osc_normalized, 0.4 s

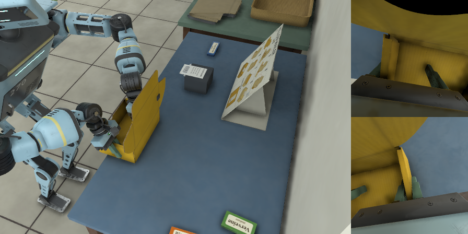R 591 -123 813, 43 0 -90, -2 -100 -1, 13. L 603 72 795, 18 -3 -98, -4 -100 3, 88. Base. Camera 1040 -701 1755, -24 64 -73, 94 35 -1

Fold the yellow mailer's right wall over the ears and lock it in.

[0.000, 0.003, 0.002, 0.005, 0.003, 0.002, 0.91, 0.000, 0.000, 0.000, 0.000, 0.000, 0.000, -0.60, 0.000, -0.001, -0.001]
